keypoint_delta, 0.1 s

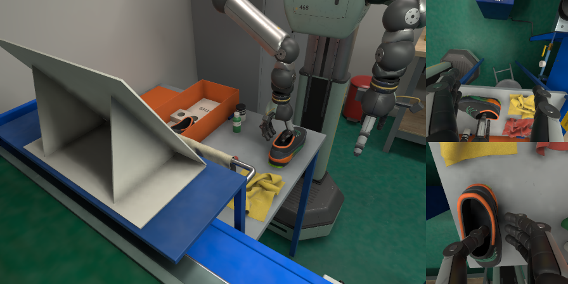R 199 632 838, 0 100 0, -80 0 60, 27, tips 0 -23 145, 23 22 147, 0 21 147, -23 22 147. L 399 496 641, -1 100 1, -59 0 -81, 126, tips 0 76 145, 23 -74 147, 0 -74 147, -23 -74 147. Base. Camera 711, -3 61 79, 100 5 0

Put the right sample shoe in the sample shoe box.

R500506501503500496496500502t500500500i500500500m500500500r500499500 L500500500 B500500500
